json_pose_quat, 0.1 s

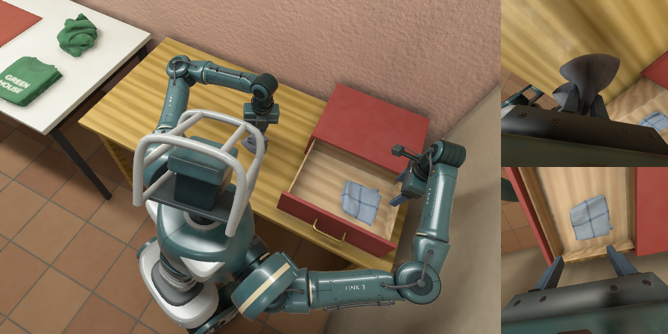R 524 -267 1023, -2 7 -100, 92 38 0, 80. L 369 177 968, -2 -1 -100, 77 -63 -1, 19. Base. Camera -94 -246 1801, 36 35 -86, 76 -65 6
{"right": {"position": [0.524, -0.267, 1.023], "rotation": [0.029, -0.555, -0.831, -0.021], "gripper": 0.080}, "left": {"position": [0.369, 0.177, 0.968], "rotation": [0.001, 0.904, 0.428, -0.009], "gripper": 0.019}, "base": [0.000, 0.000, 0.000]}

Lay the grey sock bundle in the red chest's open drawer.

{"left": {"position": [0.391, 0.116, 0.972], "rotation": [0.004, 0.927, 0.376, -0.009], "gripper": 0.018}}
